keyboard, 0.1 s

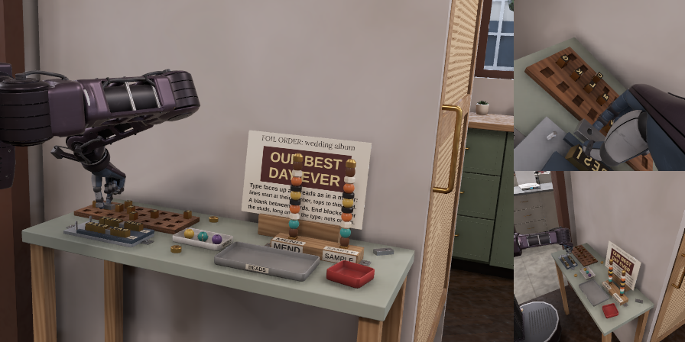R -347 398 1387, 0 100 0, 35 0 94, 7, tips 13 26 104, 13 53 106, 5 37 56, -8 35 50, -18 34 45. Base. Camera 462, 1 21 98, 100 -5 0

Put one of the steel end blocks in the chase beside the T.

> a6 f4 e1 x7 thumb 0 1 -1 index -1 -2 -1
